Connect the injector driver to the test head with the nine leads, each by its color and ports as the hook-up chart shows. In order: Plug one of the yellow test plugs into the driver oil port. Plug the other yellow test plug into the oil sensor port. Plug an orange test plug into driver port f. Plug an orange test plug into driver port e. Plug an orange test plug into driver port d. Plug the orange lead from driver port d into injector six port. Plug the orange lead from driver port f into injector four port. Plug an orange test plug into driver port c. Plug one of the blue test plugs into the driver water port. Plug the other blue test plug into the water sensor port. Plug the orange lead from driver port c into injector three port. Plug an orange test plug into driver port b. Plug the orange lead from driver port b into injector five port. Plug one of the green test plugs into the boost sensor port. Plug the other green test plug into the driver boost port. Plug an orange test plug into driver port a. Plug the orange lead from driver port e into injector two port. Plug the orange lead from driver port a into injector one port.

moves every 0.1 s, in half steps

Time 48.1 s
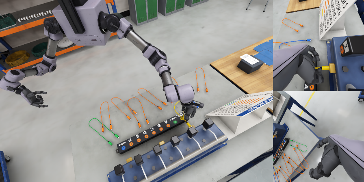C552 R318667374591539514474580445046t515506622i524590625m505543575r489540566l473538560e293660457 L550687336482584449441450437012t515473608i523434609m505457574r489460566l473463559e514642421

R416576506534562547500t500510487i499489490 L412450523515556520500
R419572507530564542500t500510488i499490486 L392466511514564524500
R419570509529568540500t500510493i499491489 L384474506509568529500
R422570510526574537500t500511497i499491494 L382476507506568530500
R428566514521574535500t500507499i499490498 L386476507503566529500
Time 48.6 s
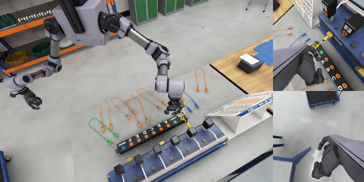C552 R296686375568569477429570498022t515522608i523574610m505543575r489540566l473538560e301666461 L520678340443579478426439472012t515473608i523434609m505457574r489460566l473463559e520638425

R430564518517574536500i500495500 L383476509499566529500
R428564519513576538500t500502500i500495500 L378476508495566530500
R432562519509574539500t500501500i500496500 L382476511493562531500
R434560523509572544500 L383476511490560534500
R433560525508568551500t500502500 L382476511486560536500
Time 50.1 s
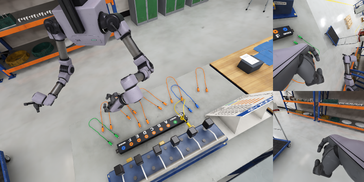C552 R259715385463585463438507578013t516527608i523565609m505544574r489540566l473538560e326675457 L430656356425519563533428561012t515473608i523434609m505457574r489460566l473463559e494658417

L476490503494506511500
L494498500
hold
hold
R500500500 B499501503
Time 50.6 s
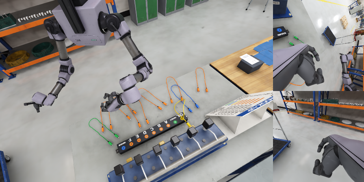C552 R260715385463585463438507578013t516527608i523565609m505544574r489540566l473538560e326675457 L429655356425518563535430562012t515473608i523434609m505457574r489460566l473463559e492659417

B498503510
B495505520
B493508531
B490511542
B488513551
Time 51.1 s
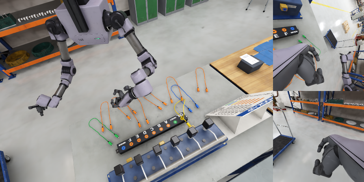C552 R275714373467585459430507571013t516527608i523565609m505544574r489540566l473538560e331675453 L446655363418518555528430566012t515473608i523434609m505457574r489460566l473463559e500659428

B486515560
B484516565
B483517571
B482518576
B481519580
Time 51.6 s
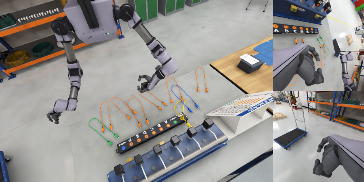C552 R316715352479585452414507551013t516527608i523565609m505544574r489540566l473538560e349675444 L484655386407519532510430571012t515473608i523434609m505457574r489460566l473463559e519659462

B480519580
B480519579
B481519580
B482519577
B483518572
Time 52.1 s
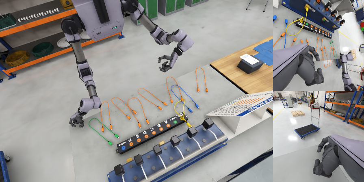C552 R367715342494585448403507524013t516527608i523565609m505544574r489540566l473538560e373675440 L518655424402519503489430571012t515473608i523434609m505457574r489460566l473463559e530659506

B484516565
B486514558
B488512550
B491510542
B493508531
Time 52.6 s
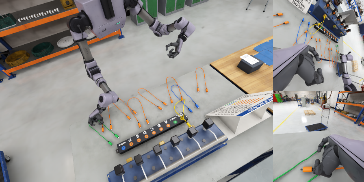C552 R401715344504585448400507505013t516527608i523565609m505544574r489540566l473538560e389675441 L534655453403519485476430567012t515473608i523434609m505457574r489460566l473463559e529659538

B496505520
B498502509
hold
hold
hold
